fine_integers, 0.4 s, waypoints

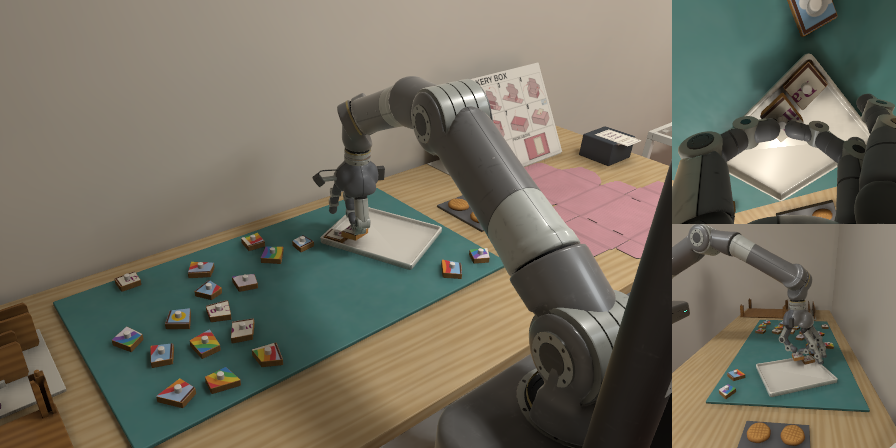R 767 -180 67, 5 -1 -100, 92 -38 5, 4, tips 0 -17 158, 30 94 176, 0 11 160, -30 99 175. Base. Camera -216 596 806, 70 -51 -51, -59 -81 0
76742,-18028,6658,25778,17281,488,447,0,-1668,15832,3034,9425,17621,0,1109,16033,-3034,9908,17506,0,0,0

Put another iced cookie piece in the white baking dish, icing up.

76913,-17947,4881,25772,17698,225,0,0,-1101,15525,3034,9488,17620,0,377,15648,-3034,9868,17526,-1,0,-8
